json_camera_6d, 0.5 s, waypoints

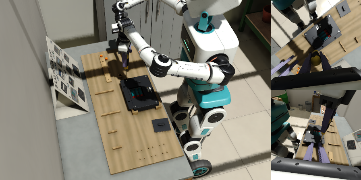R -44 -225 1845, 21 98 2, -96 21 -18, 20. L -53 -153 1761, -1 65 76, -21 75 -63, 33. Base. Camera 2312, 0 -65 -76
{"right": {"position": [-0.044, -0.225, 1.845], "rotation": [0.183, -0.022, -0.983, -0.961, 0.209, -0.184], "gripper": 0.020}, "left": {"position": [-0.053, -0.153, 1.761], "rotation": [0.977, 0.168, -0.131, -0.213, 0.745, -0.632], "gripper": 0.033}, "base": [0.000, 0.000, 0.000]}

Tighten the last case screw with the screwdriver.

{"right": {"position": [-0.044, -0.225, 1.845], "rotation": [0.183, -0.022, -0.983, -0.961, 0.209, -0.183], "gripper": 0.020}, "left": {"position": [-0.053, -0.156, 1.757], "rotation": [0.980, -0.145, 0.133, 0.196, 0.749, -0.633], "gripper": 0.000}, "base": [0.000, 0.000, 0.000]}
